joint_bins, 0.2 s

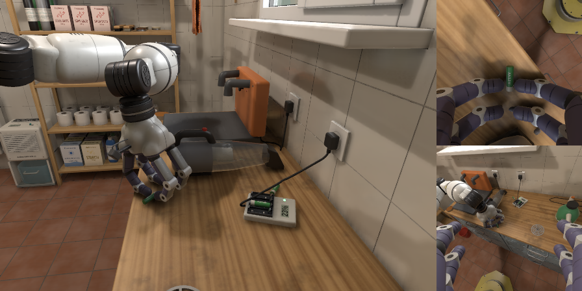R joints 89 24 -44 115 -84 82 -61, 529 66 470, 16 76 -63, 92 -34 -18, 202, tips 29 -117 235, 29 116 235, -29 116 235, -29 -116 235. L joints 69 79 -70 139 -102 93 -118, 461 488 3, 13 9 -99, -99 -3 -14, 18, tips 29 22 210, 29 -22 210, -29 -23 211, -29 21 209. Torso joints 593. Camera 977 36 476, -51 74 -43, 82 58 1

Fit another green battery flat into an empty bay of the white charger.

128 128 128 128 128 128 128 255 128 128 128 128 128 128 128 128 128 128 128 128 128 128 128 128 128 128 128 22 128 126 128 128 130 128 128 130 128 128 126 128 128
